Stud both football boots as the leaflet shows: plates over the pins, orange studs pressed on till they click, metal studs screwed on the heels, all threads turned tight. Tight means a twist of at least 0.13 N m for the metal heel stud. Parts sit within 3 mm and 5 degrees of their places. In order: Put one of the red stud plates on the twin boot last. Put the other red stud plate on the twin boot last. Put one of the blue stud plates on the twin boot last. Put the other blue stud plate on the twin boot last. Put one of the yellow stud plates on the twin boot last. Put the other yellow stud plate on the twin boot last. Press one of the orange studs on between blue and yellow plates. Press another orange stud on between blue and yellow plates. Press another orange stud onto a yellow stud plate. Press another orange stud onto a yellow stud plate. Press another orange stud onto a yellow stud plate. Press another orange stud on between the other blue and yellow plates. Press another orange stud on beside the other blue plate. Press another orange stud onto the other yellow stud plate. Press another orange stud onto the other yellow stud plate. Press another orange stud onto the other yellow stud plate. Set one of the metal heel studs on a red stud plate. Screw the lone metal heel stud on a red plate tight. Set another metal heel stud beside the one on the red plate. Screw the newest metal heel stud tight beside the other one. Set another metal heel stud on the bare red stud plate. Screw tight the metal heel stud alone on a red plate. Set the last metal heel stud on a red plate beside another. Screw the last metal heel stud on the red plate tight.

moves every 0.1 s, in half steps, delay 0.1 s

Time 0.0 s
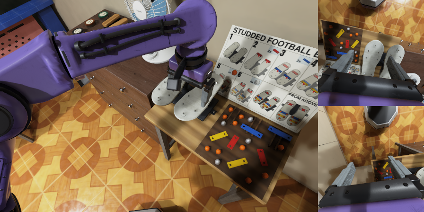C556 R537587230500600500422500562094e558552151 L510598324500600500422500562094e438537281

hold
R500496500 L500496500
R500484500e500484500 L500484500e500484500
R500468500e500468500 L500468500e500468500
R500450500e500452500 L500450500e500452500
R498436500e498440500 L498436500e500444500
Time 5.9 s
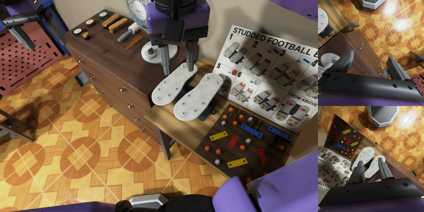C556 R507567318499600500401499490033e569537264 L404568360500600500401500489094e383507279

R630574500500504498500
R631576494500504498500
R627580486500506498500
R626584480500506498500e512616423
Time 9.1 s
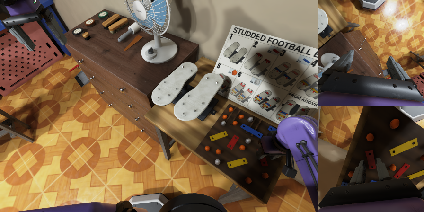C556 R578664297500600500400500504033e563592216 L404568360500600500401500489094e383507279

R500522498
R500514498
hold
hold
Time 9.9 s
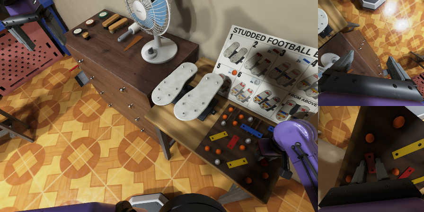C556 R578667297500600500400500504021e564591217 L403568360500600500401500489094e383507279

R500504500500500500500
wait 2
R500486500
R500464502
R495436508500498500500e506482494
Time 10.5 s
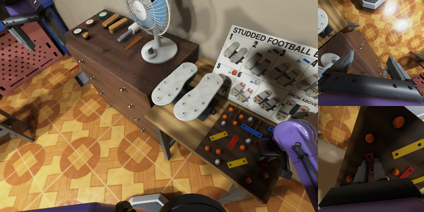C556 R578667296500600500400500504021e564590217 L403568360500600500401500489094e383507279

R487414517500494500500e512476503
R471402538500488500500e520472522
R455398559498482500500e533462545
R442404578498476500500e539456569
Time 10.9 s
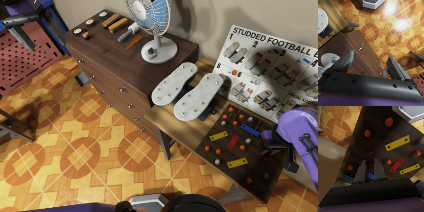C556 R575652301500600501400500499021e567586218 L403568359500600500401500489094e383507279

R433414591498472502500e541450587
R428422601500468502500e538444603
R424430604500466502500
R422438606500464500500
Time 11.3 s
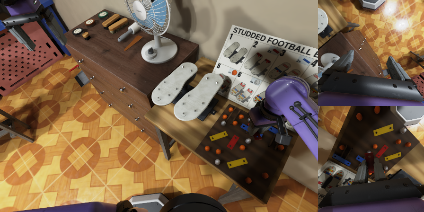C556 R564639316500600500402500483021e574577234 L404568360500600500401500489094e383507279

R421442608502464500500
R421448610502462500500
R419452612502462500500
R419456614502460500500
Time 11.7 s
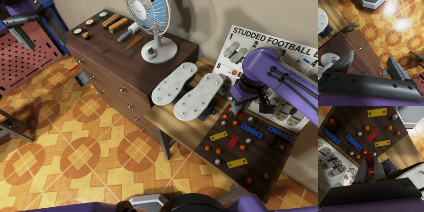C556 R552630334500600499407500463021e575560255 L404568360500600500401500489094e383507279

R417458614502460500500
R417462616502462502500
R415466618502462502500
R415470620502464502500
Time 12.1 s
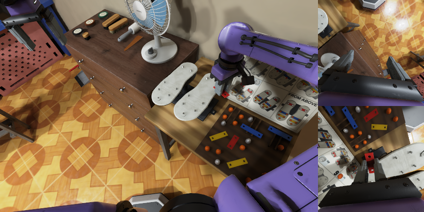C556 R541625349501600499416500446021e569547271 L404568360500600500401500489094e383507279

R413472620502464500500
R413476620502468500500e400490605
R415480616502470500500e396506596
R426486597504478502500e412514577
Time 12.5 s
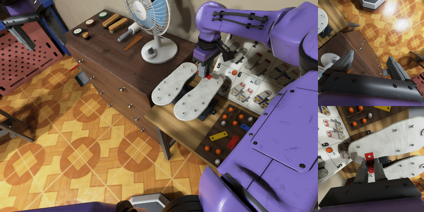C556 R526620370501600499428500430021e550540294 L403568360500600500401500489094e383507279

R442492580504484502500e423518560
R450502570504488500500e426526554
R453510569502490500500
R464512553
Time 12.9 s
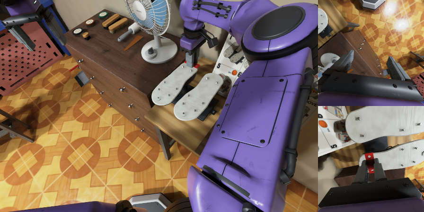C556 R516620382500600499434500425021e537544304 L404568360500600500401500489094e383507279

R479508533502496500500
R493504515
hold
hold
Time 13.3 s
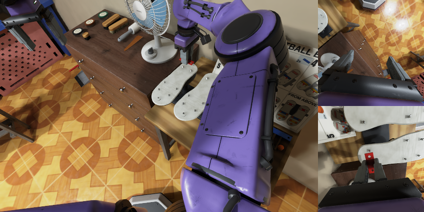C556 R513621387500600500436500423021e532546307 L403568360500600500401500489094e383507279

hold
R502518496
R502534494
R502544494
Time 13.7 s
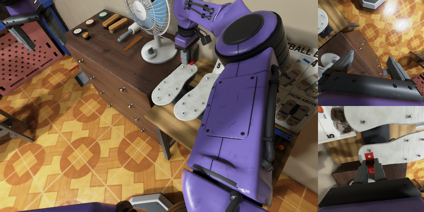C556 R514622386500600500436500423021e532547307 L403568360500600500401500489094e383507279

R502544496
R502538498
R500532500
R500524500
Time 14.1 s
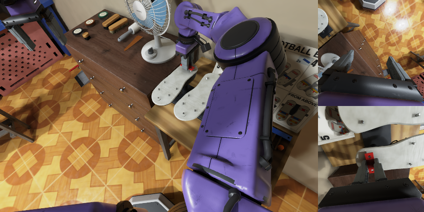C556 R514629386500600500436500423021e531550307 L404568360500600500401500489094e383507279

R500518500
R500514500
R500510500
hold
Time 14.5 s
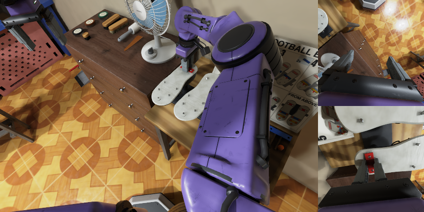C556 R514632386500600500436500423021e531551308 L404568360500600500401500489094e383507279

hold
hold
R500500500500500500510
R500500500500500500507
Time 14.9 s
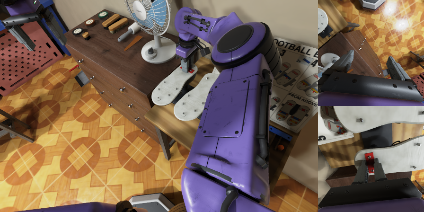C556 R514632386500600500436500423031e531551308 L403568360500600500401500489094e383507279

hold
hold
R500498500
R500482500
R500462498
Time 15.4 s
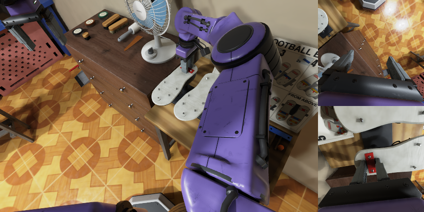C556 R514632386500600500436500423028e531551308 L403568360500600500401500489094e383507279

R503436492500506500500
R510420481500512500500e534456479
R528418454500524500500
R544428423500536500500
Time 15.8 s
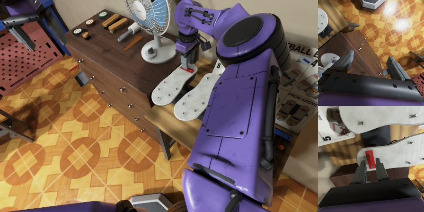C556 R515623384500600500433500426028e536544304 L403568360500600500401500489094e383507279

R560452396498546500500
R567472381498554502500
R570494373498560502500e606480396
R568508373498566502500e603500392
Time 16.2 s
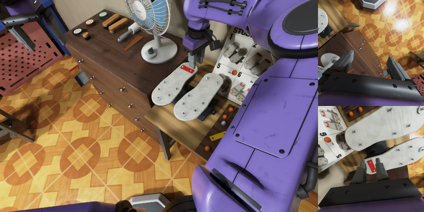C556 R524614369500600501417501444028e552536290 L404568360500600500401500489094e383507279

R568520373498570502500e597520387
R568530375498574500500e589538384
R566540375498576502500e581564382
R566548377496576500500e576602373
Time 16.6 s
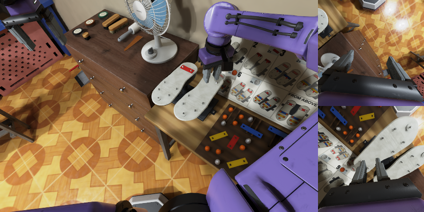C556 R534616352500600501403500474028e564539276 L403568360500600500401500489094e383507279

R561558380496574502500e562652368
R557568388498572502500e536694366
R552580394498570500500e508698368
R550590400498568500500
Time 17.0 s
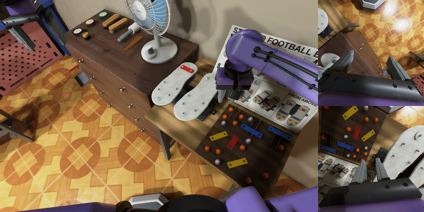C556 R545626331499600501402499519028e575568250 L404568360500600500401500489094e383507279

R547602409498564498500
R544608419498558498500e469590405
R535598438498546498500e473562430
R525584458498534498500e477544454
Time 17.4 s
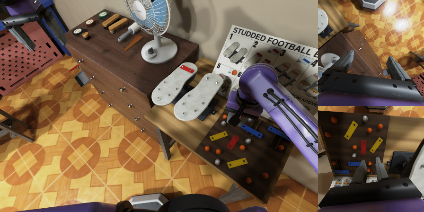C556 R552641318499600501414499551028e571585234 L403568360500600500401500489094e383507279

R516582473498524498500e482532475
R509584483498520498500e485528485
R505566490500514500500
R502540494
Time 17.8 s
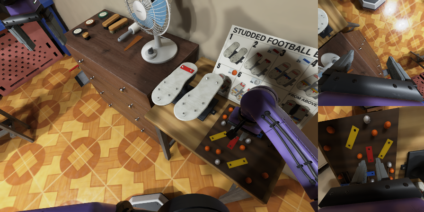C556 R555655313500600500422500563028e568590231 L404568360500600500401500489094e383507279

hold
hold
hold
hold
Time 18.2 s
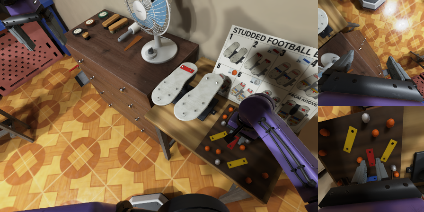C556 R555658312500600500424500564028e568591230 L404568360500600500401500489094e383507279

R500514500
R500528500
R500540500e494514504
R500542500e492516503
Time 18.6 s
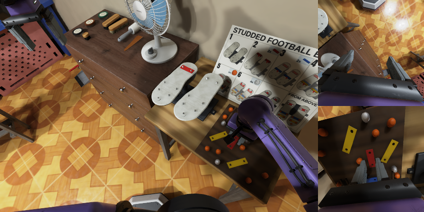C556 R555661312500600500424500564028e568592231 L404568360500600500401500489094e383507279

R500538500e492516503
R500530500e492512501
R500522500
R500512500
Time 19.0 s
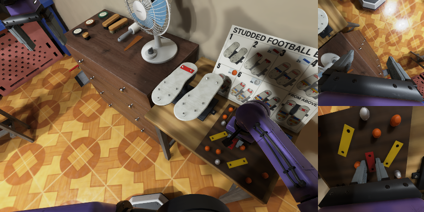C556 R555667313500600500424500565028e566594231 L404568360500600500401500489094e383507279

hold
hold
hold
R500500500500500500472
hold
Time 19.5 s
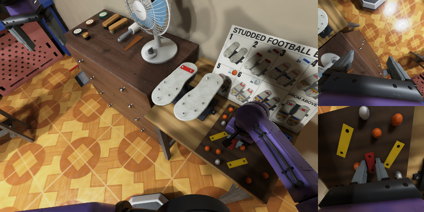C556 R555667313500600500424500564028e566594231 L403568360500600500401500489094e383507279

hold
hold
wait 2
R498484500
R498464502500498500500e508488499
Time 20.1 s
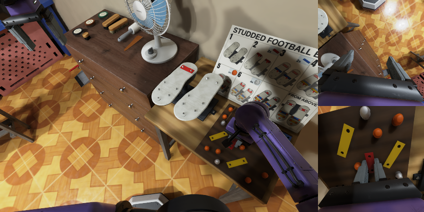C556 R555667312500600500424500564021e566594231 L404568360500600500401500489094e383507279

R497436508500492500500e514478501
R495416514500482500500e517470511
R490396529500462500500e524458528
R485386543498442500500e526450548
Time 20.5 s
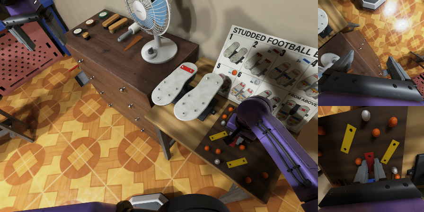C556 R555658314500600501420500560021e569590232 L404568360500600500401500489094e383507279

R477386562498422500500e529442570
R472390578498410500500e533410591
R469402592500400500500e533352613
R468410600500396500500e520294630
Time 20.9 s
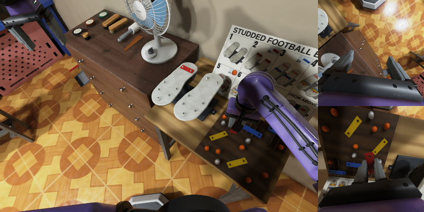C556 R552642322500600500404500529021e572582241 L404568360500600500401500489094e383507279

R468422608500394500500e485272643
R465430616502394500500e453304641
R458442625502398500500
R452452627504404502500
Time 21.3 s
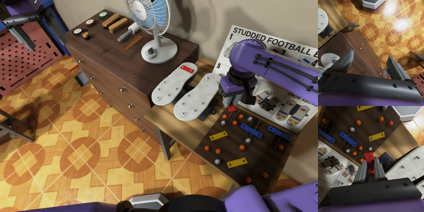C556 R548629338501600499404500473021e573550262 L404568360500600500401500489094e383507279

R458466609502424502500
R465478588502444502500
R470484580502460502500
R472486580502470502500
